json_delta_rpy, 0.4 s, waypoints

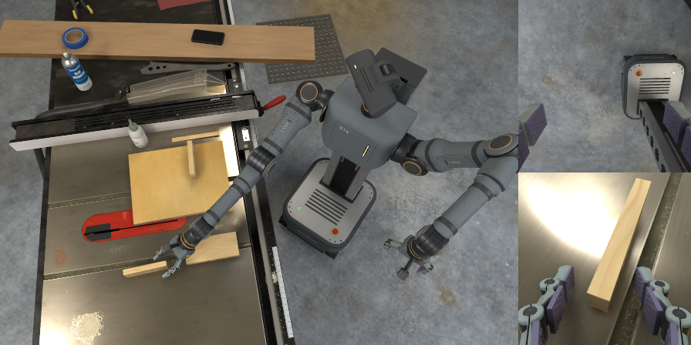R 845 -320 33, 73 -30 -62, -38 -92 0, 60. L 402 337 228, 0 0 -100, 0 -100 0, 106. Camera 885 128 1460, -34 -24 -91, -58 81 0

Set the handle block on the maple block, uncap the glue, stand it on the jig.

{"right": {"position": {"x": -0.2, "y": -0.6, "z": -0.5}, "rotation": {"roll": -0.1, "pitch": 0.1, "yaw": 0.0}, "grip": 0.13}, "left": {"position": {"x": 0.0, "y": 0.1, "z": -0.2}, "rotation": {"roll": 0.0, "pitch": -0.1, "yaw": 0.0}}}
